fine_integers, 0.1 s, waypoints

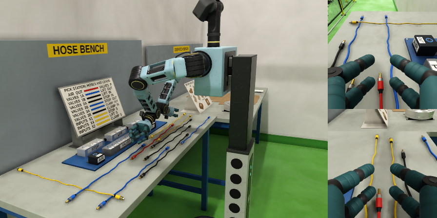R 404 -262 98, 5 -92 -39, -100 -5 0, 20, tips 19 -18 131, 19 18 131, -19 18 131, -19 -18 131. L 379 256 97, -1 92 -39, 100 2 0, 20, tips 19 18 131, 19 -18 131, -19 -18 131, -19 18 131. Base. Camera -316 1290 574, 44 -86 -25, -89 -45 -2
40370,-26164,9795,15391,-14690,10252,2043,1858,-1831,13070,1857,1832,13117,-1857,1763,13100,-1857,-1756,13099,37893,25568,9687,-14853,-15094,-9837,1966,1857,1778,13100,1857,-1807,13111,-1857,-1828,13134,-1857,1846,13116,0,0,0

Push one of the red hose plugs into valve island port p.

40760,-26038,7073,15391,-14689,10259,2082,1858,-1744,13102,1857,1836,13111,-1857,1822,13183,-1857,-1920,13123,37653,26499,7117,-14960,-15124,-9799,1889,1857,1737,13131,1857,-1811,13148,-1857,-1798,13126,-1857,1817,13145,39,-74,-3
